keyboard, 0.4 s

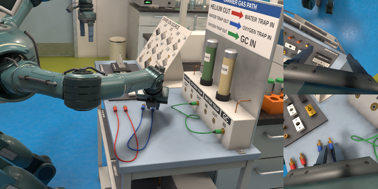R 69 486 984, 9 79 61, 99 0 -15, 23. L -251 323 1377, 0 100 0, -49 0 87, 110. Base. Camera 512, 2 41 91, 100 -5 0

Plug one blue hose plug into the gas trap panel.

R> d1 f10 w8
